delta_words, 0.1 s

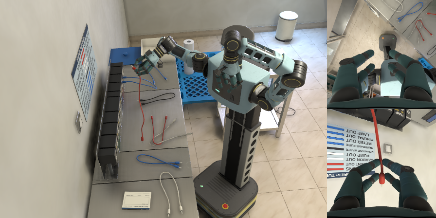R -192 925 1354, -79 47 -39, 45 1 -89, 1, tips 18 -9 131, 19 8 132, -19 14 130, -19 -12 130. L 238 826 1059, 0 100 0, -66 0 75, 30, tips 19 23 131, 19 -23 131, -19 -23 132, -19 23 131. Base. Camera 2325, -4 67 75, 100 6 0

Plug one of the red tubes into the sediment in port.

R away 1 tipaway 0 close 1t500515493i500479489m500483492r500517492 L away 1 close 1m500500500r500500500 B503503500
